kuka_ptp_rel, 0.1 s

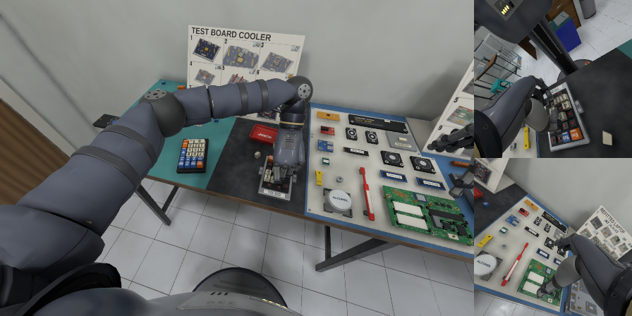R joints 83 94 -60 135 -102 83 -129, 401 -370 1038, 1 0 -100, 99 -17 1, 96, tips 15 -12 123, 21 106 124, 4 106 125, -13 107 122, -28 104 102. L joints 84 1 -89 68 118 -102 -109, 436 -55 895, 2 0 -100, 100 1 2, 16, tips 17 -25 106, 17 -69 108, 6 -44 72, -9 -40 64, -21 -39 58. Torso joints 630. Base. Camera 125 11 1335, 61 10 -78, 16 -99 0

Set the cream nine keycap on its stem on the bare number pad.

R: PTP_REL {A1 0.04, A2 0.08, A3 0.05, A4 0.02, A5 0.09, A6 0.01, A7 -0.05}
L: PTP_REL {A1 0.13, A2 2.02, A3 0.48, A4 1.01, A5 0.76, A6 2.59, A7 5.56}
L: GRIP(16.8)
L: SET_thumb({thumb_x 0.2, thumb_y 1.8, thumb_z 0.7})
L: SET_index({index_x -0.2, index_y -1.4, index_z 0.5})
L: SET_middle({middle_x 0.0, middle_y 0.0, middle_z 1.7})
L: SET_ring({ring_x 0.0, ring_y 0.0, ring_z 1.7})
L: SET_little({little_x -0.1, little_y 0.0, little_z 1.6})
